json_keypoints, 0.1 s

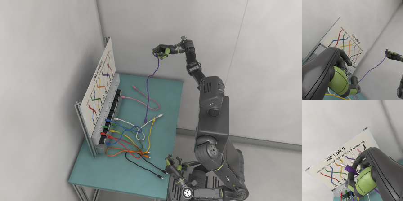R 399 -303 559, 52 81 -27, 85 -52 11, 2, tips 21 35 105, 19 57 108, 6 45 63, -10 43 56, -22 42 51. L 209 180 250, 8 -99 9, -87 -11 -49, 17, tips 17 -25 106, 17 -69 108, 6 -44 75, -10 -40 66, -21 -39 59. Base. Camera 174 1014 1746, 12 -63 -77, -98 -17 -2
{"right": {"points": [336.3, -399.8, 590.5, 390.0, -297.1, 557.4, 408.4, -308.3, 559.7], "thumb": [21.2, 34.8, 105.3], "index": [18.8, 57.5, 107.6], "middle": [6.5, 45.4, 63.0], "ring": [-10.5, 43.1, 55.8], "little": [-22.0, 42.0, 50.8]}, "left": {"points": [199.3, 299.1, 239.3, 192.8, 177.9, 240.8, 224.8, 182.0, 258.7], "thumb": [16.7, -24.5, 106.0], "index": [17.0, -69.0, 107.8], "middle": [6.4, -43.8, 74.5], "ring": [-9.8, -40.1, 65.8], "little": [-21.4, -39.1, 59.3]}, "base": [0.0, 0.0, 0.000]}

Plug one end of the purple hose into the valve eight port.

{"right": {"points": [328.6, -410.2, 608.7, 387.6, -307.5, 587.1, 404.2, -318.5, 589.2], "thumb": [23.7, 58.2, 90.3], "index": [23.6, 35.9, 91.4], "middle": [6.5, 45.5, 63.0], "ring": [-10.7, 43.4, 55.5], "little": [-21.6, 41.9, 50.7]}, "left": {"points": [199.4, 299.3, 239.0, 192.8, 178.1, 240.5, 224.8, 182.2, 258.5], "thumb": [16.6, -24.4, 106.1], "index": [16.6, -69.0, 107.8], "middle": [6.4, -43.9, 74.8], "little": [-20.9, -39.0, 58.7]}}
